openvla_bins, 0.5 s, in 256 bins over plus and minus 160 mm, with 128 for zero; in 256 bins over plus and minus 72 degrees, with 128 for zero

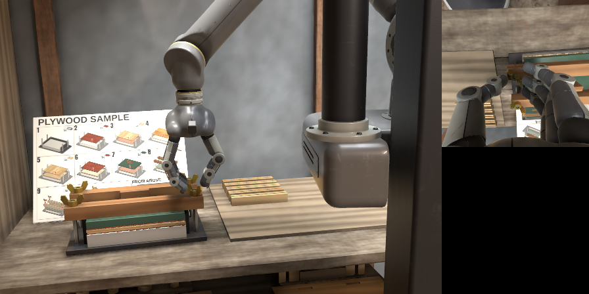R -64 74 1078, 3 98 21, -100 5 -5, 28, tips 0 -27 175, 30 24 178, 0 24 178, -30 24 178. Base. Camera 1265, -3 -98 -21

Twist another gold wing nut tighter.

128 138 131 129 165 136 32 128 133 127 128 125 127 128 125 128 128 125 127 128 128 128
